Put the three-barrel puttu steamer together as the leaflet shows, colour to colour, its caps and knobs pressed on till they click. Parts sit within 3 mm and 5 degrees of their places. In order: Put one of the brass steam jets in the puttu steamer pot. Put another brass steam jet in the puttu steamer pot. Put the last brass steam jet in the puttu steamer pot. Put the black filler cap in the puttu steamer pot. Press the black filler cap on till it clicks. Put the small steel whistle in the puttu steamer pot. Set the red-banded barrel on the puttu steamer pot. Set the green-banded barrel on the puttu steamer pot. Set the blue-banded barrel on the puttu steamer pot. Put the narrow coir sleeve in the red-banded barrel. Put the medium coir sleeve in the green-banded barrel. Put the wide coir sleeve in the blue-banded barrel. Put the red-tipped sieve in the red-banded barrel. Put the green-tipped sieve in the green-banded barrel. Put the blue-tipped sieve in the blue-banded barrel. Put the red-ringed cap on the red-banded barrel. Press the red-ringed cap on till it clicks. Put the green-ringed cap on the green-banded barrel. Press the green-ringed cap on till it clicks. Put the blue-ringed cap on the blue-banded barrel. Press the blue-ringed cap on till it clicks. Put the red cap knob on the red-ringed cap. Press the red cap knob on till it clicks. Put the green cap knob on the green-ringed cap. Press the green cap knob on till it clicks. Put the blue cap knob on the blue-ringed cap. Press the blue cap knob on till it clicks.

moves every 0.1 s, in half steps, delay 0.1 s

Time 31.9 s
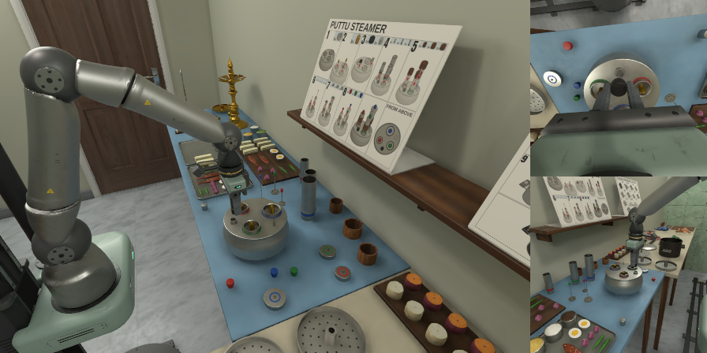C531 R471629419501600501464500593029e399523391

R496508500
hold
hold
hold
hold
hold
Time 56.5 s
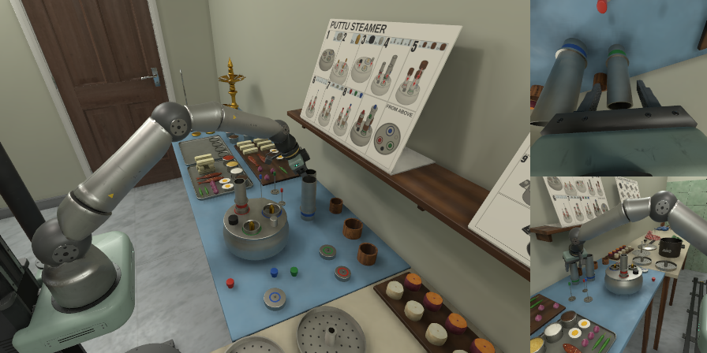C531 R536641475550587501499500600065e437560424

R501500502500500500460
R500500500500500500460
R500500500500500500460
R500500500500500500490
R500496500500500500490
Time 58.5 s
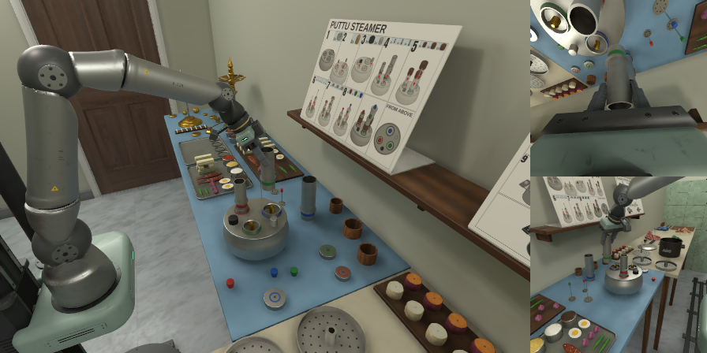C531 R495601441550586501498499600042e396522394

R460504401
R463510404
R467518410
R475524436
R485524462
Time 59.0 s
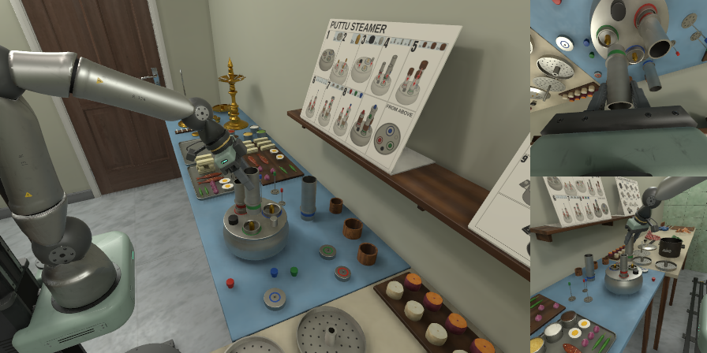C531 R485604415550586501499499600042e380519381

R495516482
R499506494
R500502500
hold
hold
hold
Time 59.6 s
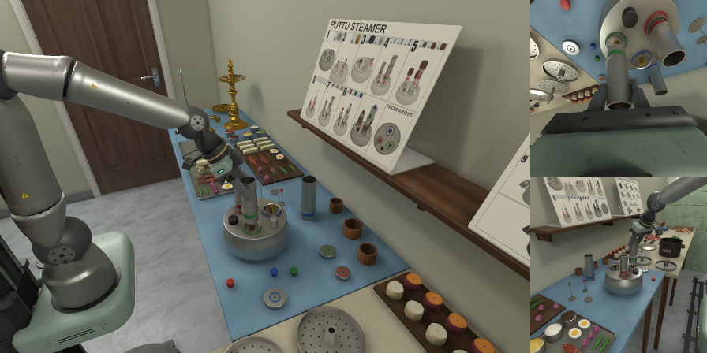C531 R484607411550587501499499600042e378518379

hold
R498510501
R499522503
R501526502
R500524500
R497520499
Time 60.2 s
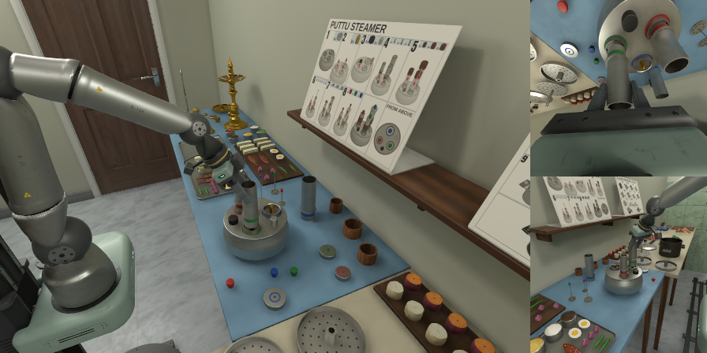C531 R484611412550587501499500600042e380519380

R500516500
R500516500
R500514500
hold
R500502500
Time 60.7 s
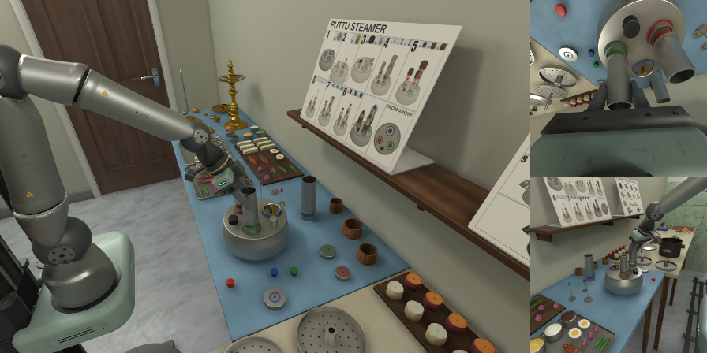C531 R483616412550587501499499600042e382519382

hold
hold
R500500500500500500510
R500500500500500500509
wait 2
R500488500
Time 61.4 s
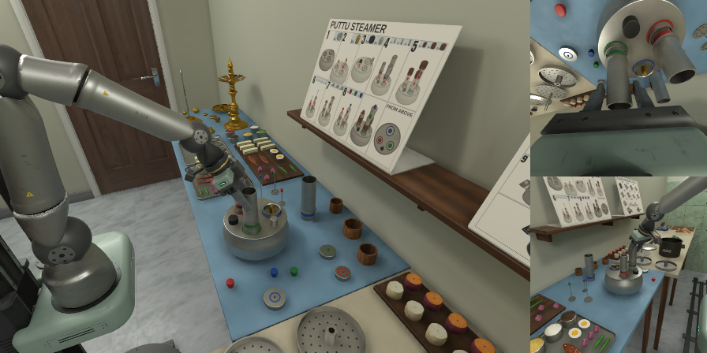C531 R483616412550586501499499600051e382519382

R500468500
R501446502
R505432504498498501500
R520444519499494503500
R545474543500492507500
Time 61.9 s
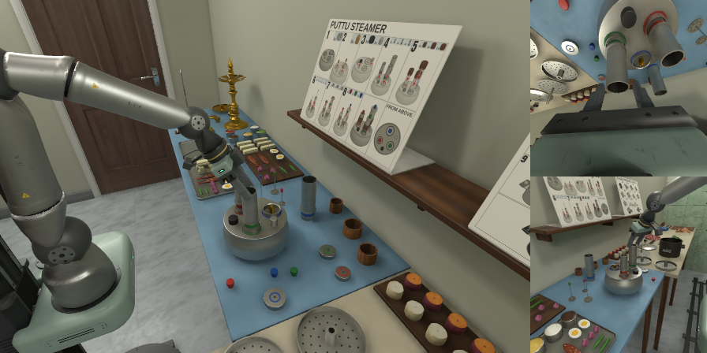C531 R484605412550587501498500600051e378518379

R568500562499488510521
R576516569498484513500
R576524569498482513500
R575530570498480513500
R574534568498480513500
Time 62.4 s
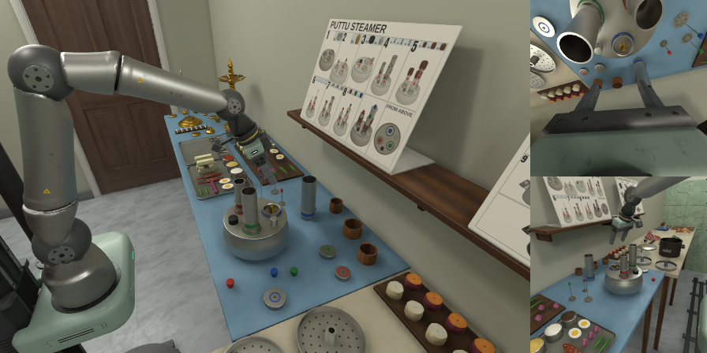C531 R501604428540591506485500599072e399523391

R575536567498482513500
R573538567498484513500
R569542564497484511500
R557542551497486506500
R539538533498492504500
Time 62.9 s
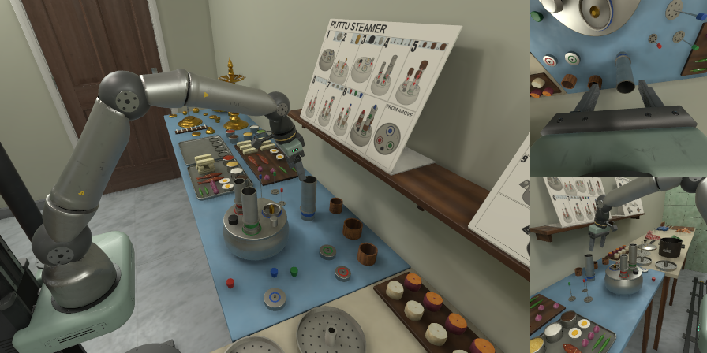C531 R522615447527596509468500595072e427539403

R521524516499496503500
R508512507
R503502501
hold
hold
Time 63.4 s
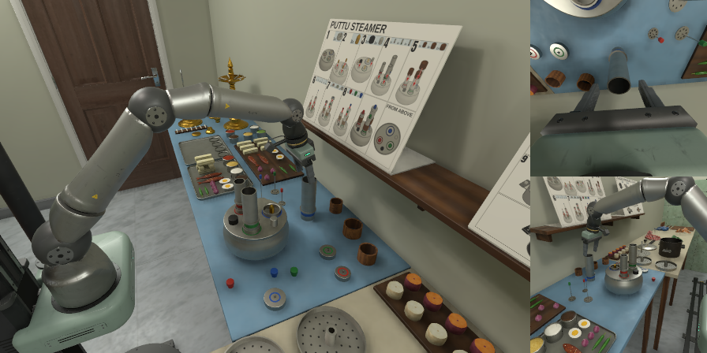C531 R528621452524597509464500593072e434546407

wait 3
R502508499
R504518500
R508532502
R509542504
R512546505
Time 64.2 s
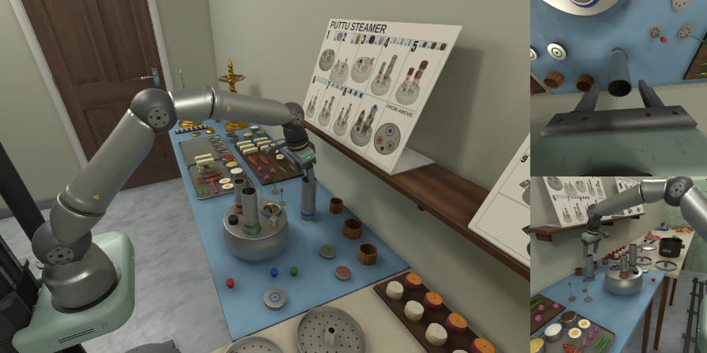C531 R529625452524597509464500593072e436547408

R509542504
R508532502
R505520501
R503510501
R500504500502500499500
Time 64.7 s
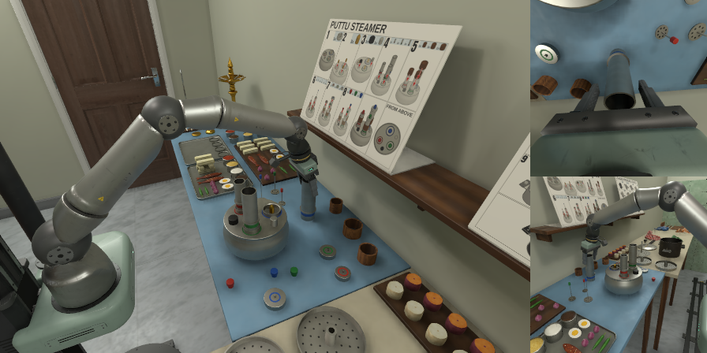C531 R531634453524597509464500593072e439552409

hold
hold
hold
R500500500500500500460
R500500500500500500460
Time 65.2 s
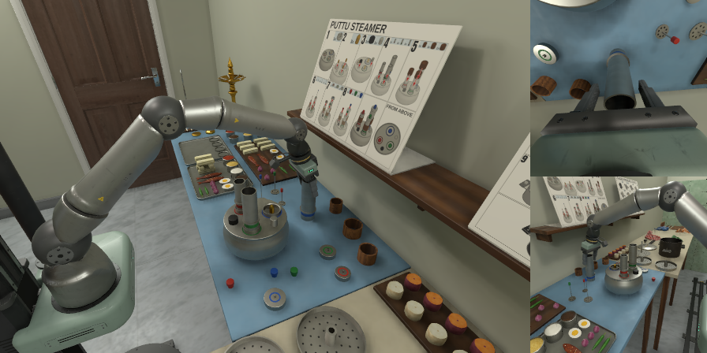C531 R531635453524597510464500593069e439552409

R500500500500500500460
R500500500500500500490
R500490500500500500490
R500472500500500500490
R494446497
R484422488
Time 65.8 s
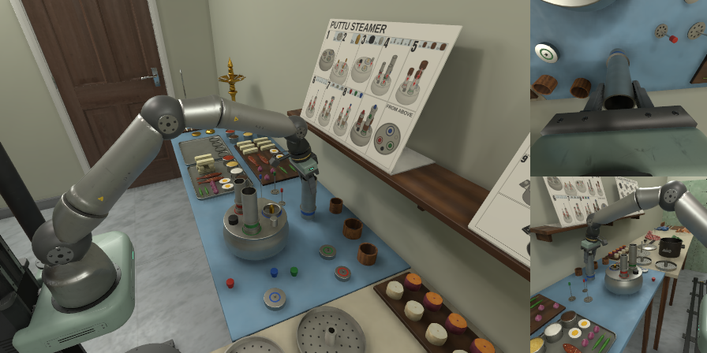C531 R531632453524597510464500593050e439551409

R472410479
R458414471
R448426465
R440434460
R435440454
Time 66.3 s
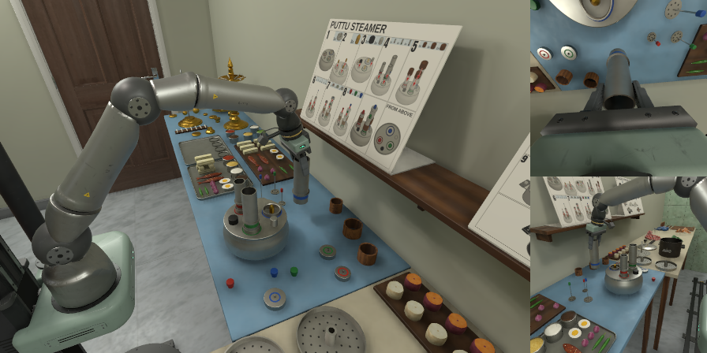C531 R522610446525596510464500593050e427538402

R431446452
R433458451
R434474453
R446496462
R469516478
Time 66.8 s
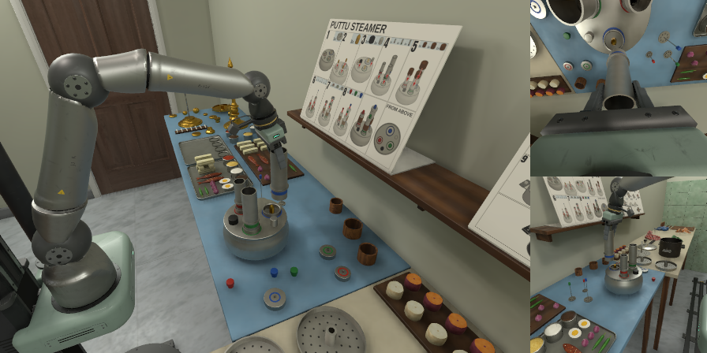C531 R503598433525596510464500593050e407525392

R490522490
R498512497
R500504500
hold
hold
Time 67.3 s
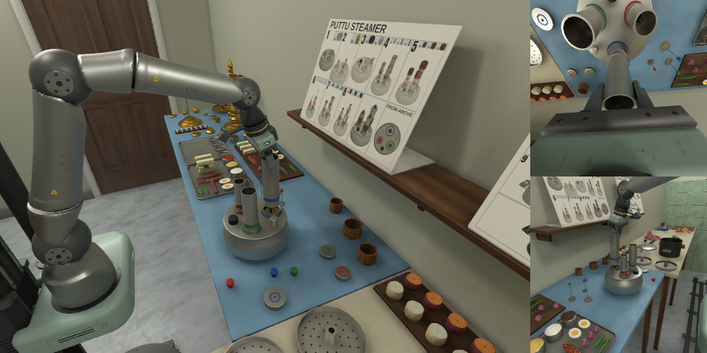C531 R499601430524597510464500593050e403524390

hold
R500498500
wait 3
R500510500
R500522500
R500526500
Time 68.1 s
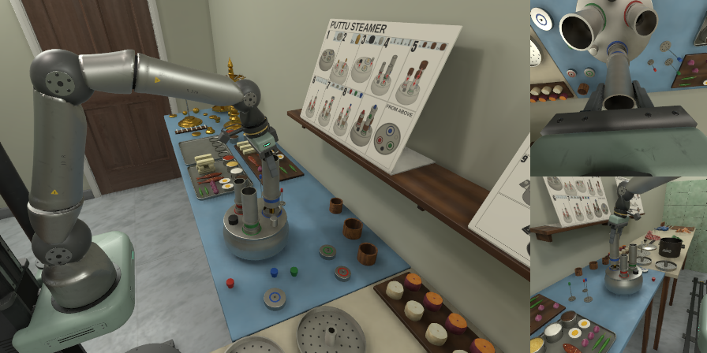C531 R499603430524597510464500593050e404524390

R499522498
R497520499
R500518500
R500516500498500501500
R500512500
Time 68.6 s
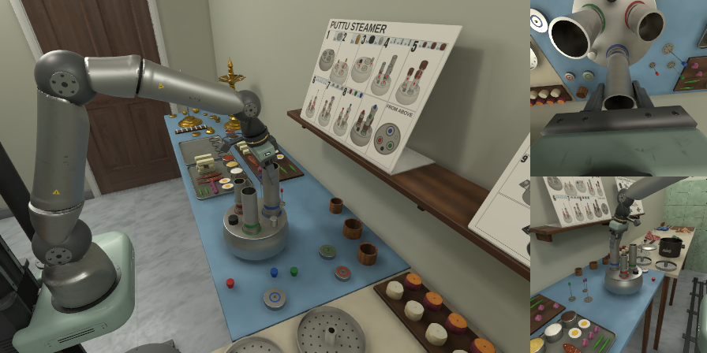C531 R499609430524597509464500593050e405525391

R500506500
R500502500
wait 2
R500500500500500500510
R500500500500500500509
hold
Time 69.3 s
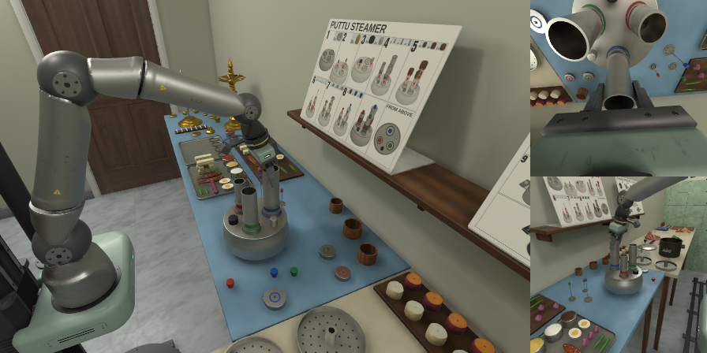C531 R499610430524597509464500593058e406525391

hold
R500488500
R500468500
R501446502
R502432503501500497500
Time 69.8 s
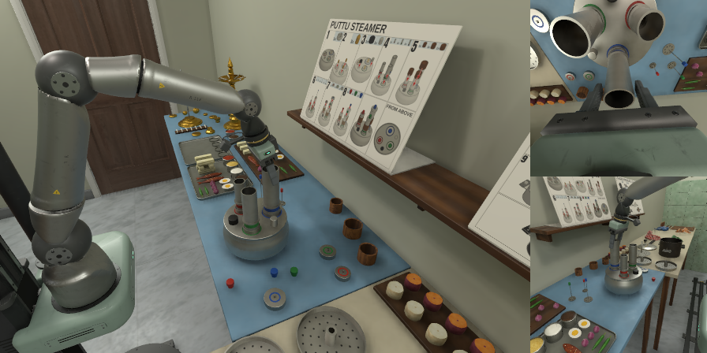C531 R499607430524597509464500593059e405524391

R518442515501504495500
R545472534503510494500
R567510549502512492500
R576534553504516486500
R575550551504518484506
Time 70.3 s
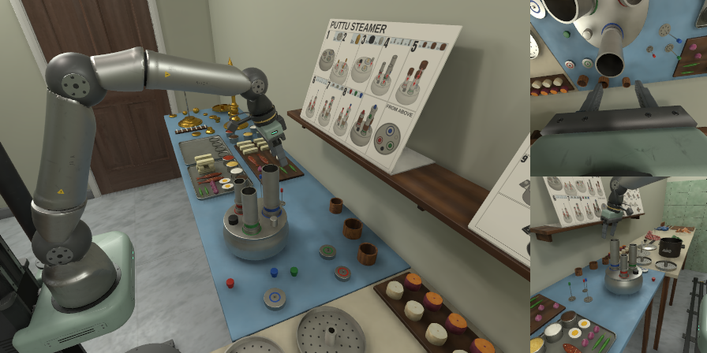C531 R508597437529595509470500595059e409527394

R575562547504520484500
R573566543503520482500
R572570542503520482500
R571572540503522482500
R569574536501522481500
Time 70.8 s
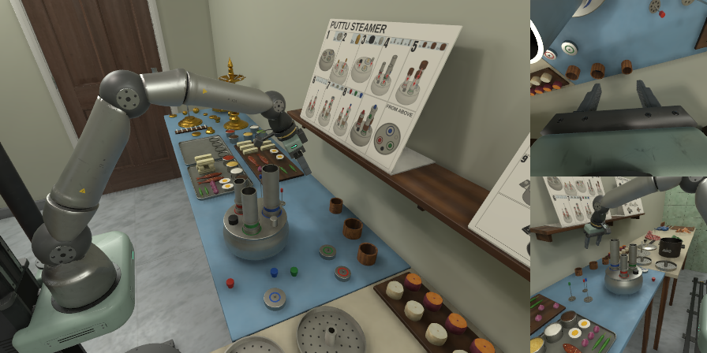C531 R529613450545589505489500599065e424538408

R566576536501520481500
R567580533501520481500
R563582526499518482500
R557584523498516485500
R547574514499512487500
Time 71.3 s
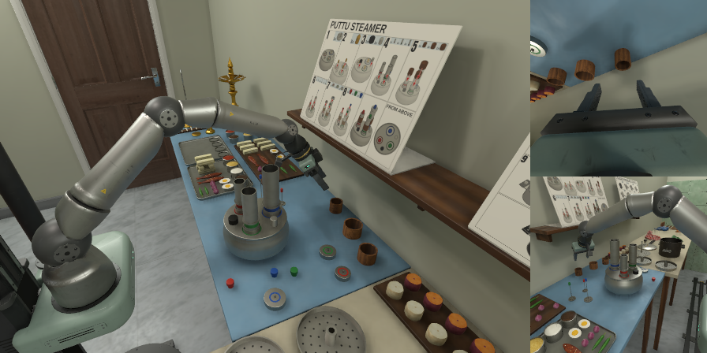C531 R547634459559581495508501600065e435558426

R532558507500508491500
R517534502500506496500
R507516500
R502504499
hold
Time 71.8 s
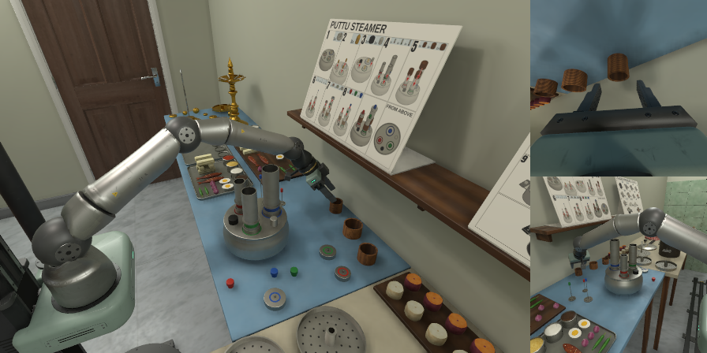C531 R555648461563577489516501599065e440572433

hold
hold
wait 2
R503510501
R506520499
R511532499
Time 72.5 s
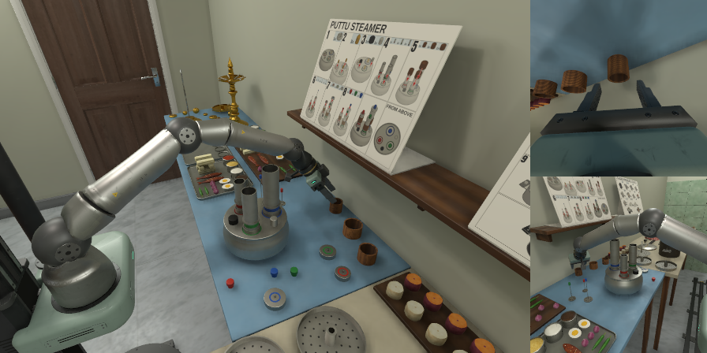C531 R555649461563577489516501599065e440573433

R512538498502500499500
R511536499
R509522500
R504510500
hold
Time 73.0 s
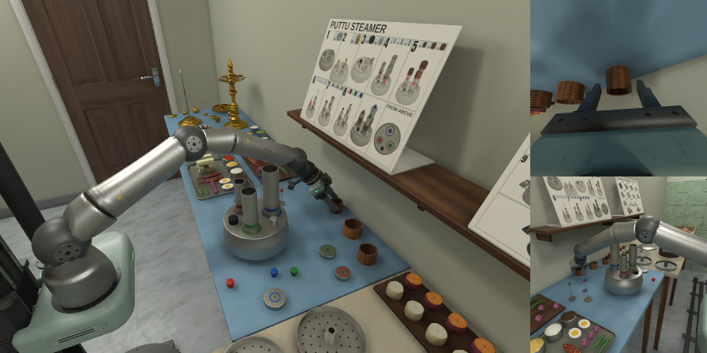C531 R558657460563577490516500599065e443579433

R500502500
R500502500500498500477
R500500500
hold
hold
R500496500
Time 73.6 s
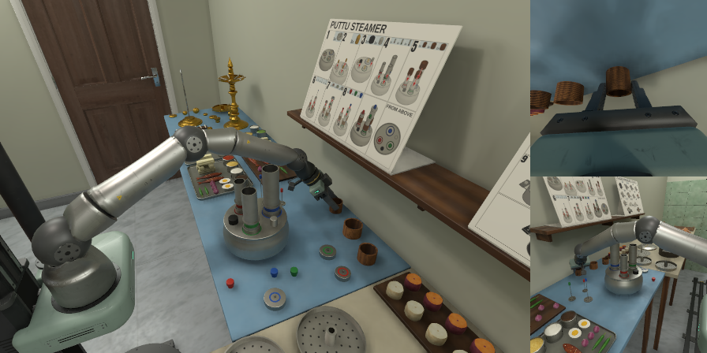C531 R558657460564577491515500599045e444579433

R498476501
R496452500
R480426498
R462410494
R444408491
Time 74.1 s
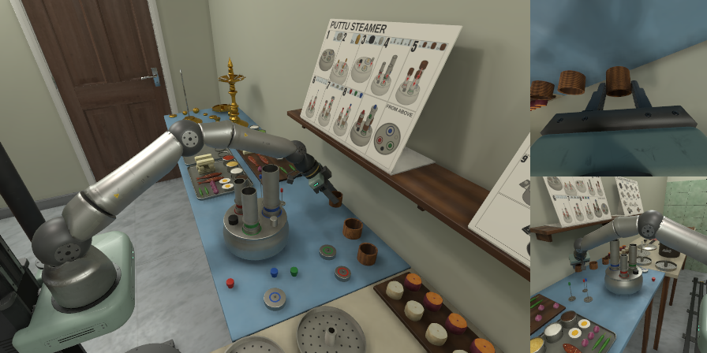C531 R556647460564577491515499599045e441572432

R431420489498502501500
R420430488
R411436486
R407444486
R404450486
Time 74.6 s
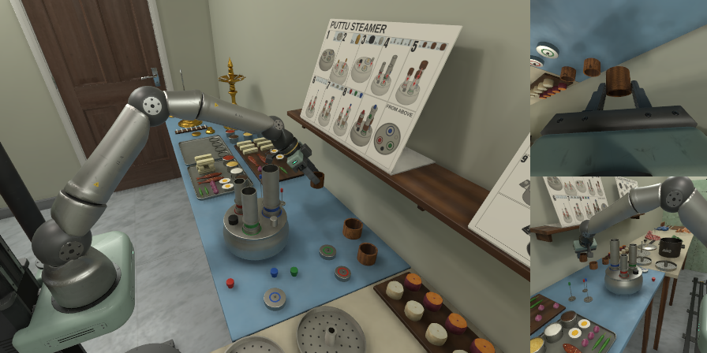C531 R536625457564576490515500599045e422548429

R403452484
R402452482
R402454482
R403454479
R407452475
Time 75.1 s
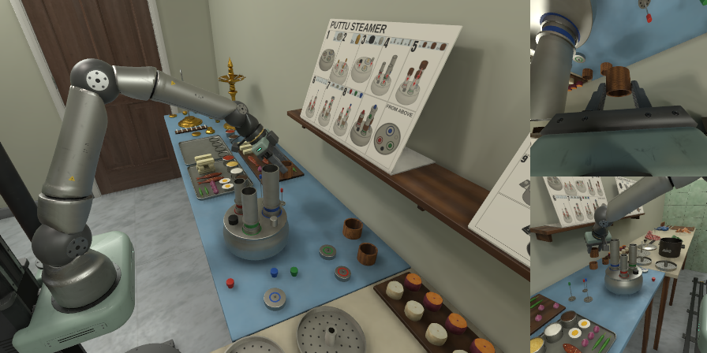C531 R509612453564576490515500599045e398531419

R409452469
R413450460
R418452450
R430466441
R443486440
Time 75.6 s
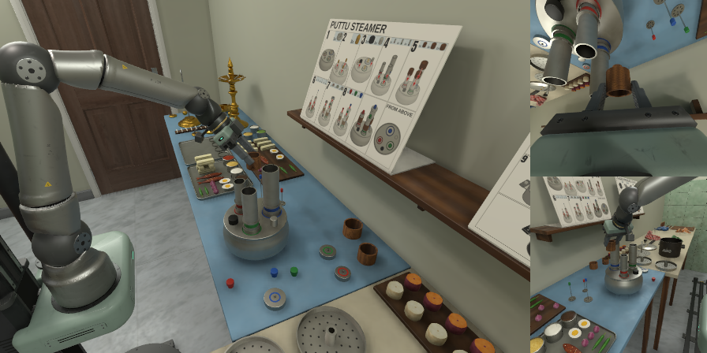C531 R484598443564577490515500599045e382520395

R466512460
R483530482
R495524496
R499508498
hold
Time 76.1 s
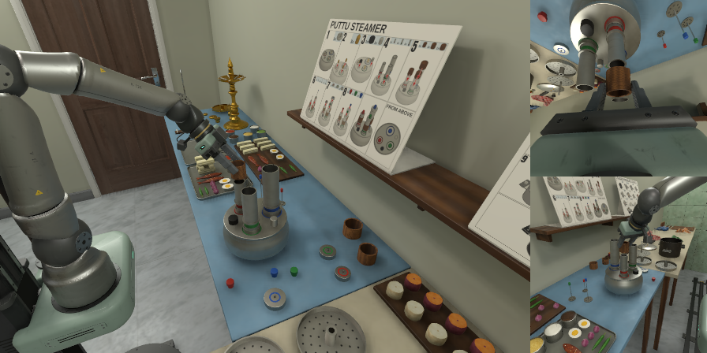C531 R475601434563577490516500599045e380519382

R500500500
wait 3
R500510500
R500520500
R500520500
R500518500
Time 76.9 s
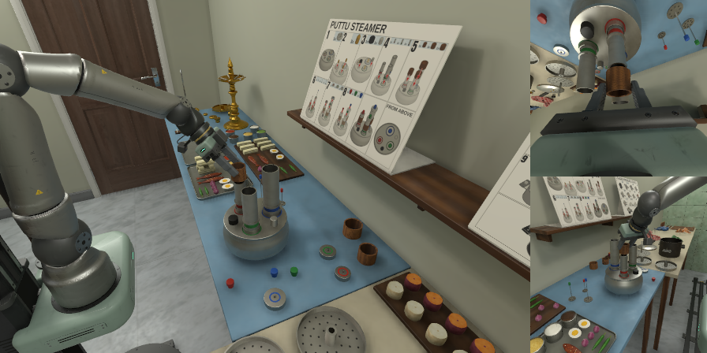C531 R475603434563577490516500599045e380519383

R500520500
R500526500
R500540500
R500554500
R500558500
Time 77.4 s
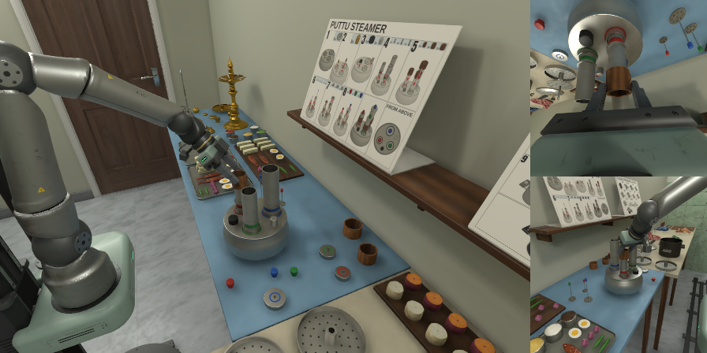C531 R475610434563577490516500599045e381519388

R497552499
R498536501
R500522500
hold
R500502500
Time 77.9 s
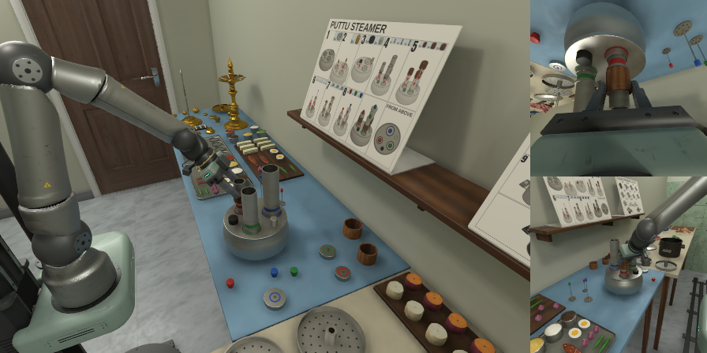C531 R475622434563577490516500599045e383521396

hold
hold
R500500500500500500510
R500500500500500500509
hold
hold
